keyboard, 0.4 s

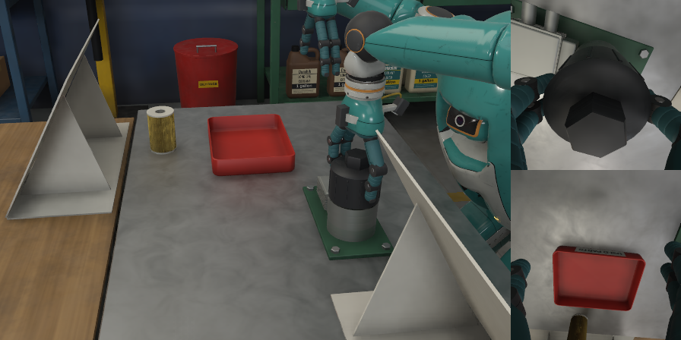R 128 355 1143, 0 100 0, 28 0 -96, 126, tips 0 -75 146, 12 74 147, -12 74 147. L 163 451 798, 0 100 0, 36 0 -93, 75, tips 0 48 145, 12 -44 146, -12 -44 146. Base. Camera 556, 0 48 88, 100 0 0

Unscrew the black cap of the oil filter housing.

L> s1 thumb 0 35 6 index 0 -32 6 middle 0 -33 6
